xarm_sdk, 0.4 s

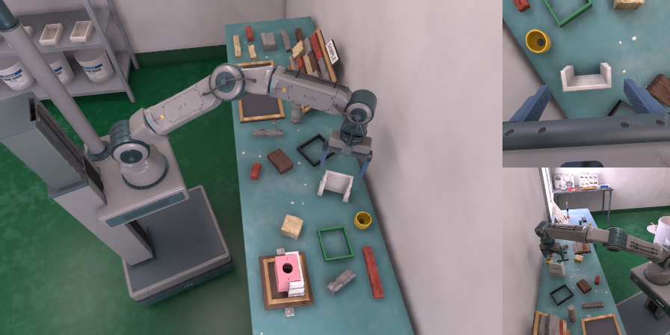R 624 -342 154, -14 -15 -98, -75 66 0, 106. Base. Camera 192 -749 1019, 18 51 -84, 92 -39 -4
arm.set_servo_cartesian([624.1, -341.9, 154.0, 180.0, -11.9, -131.2])
arm.set_gripper_position(818)
base.move(0.0, 0.0, 0.0)

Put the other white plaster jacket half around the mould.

arm.set_servo_cartesian([623.3, -342.7, 147.7, 180.0, -11.9, -131.2])
arm.set_gripper_position(849)
base.move(-0.2, 0.0, 0.0)
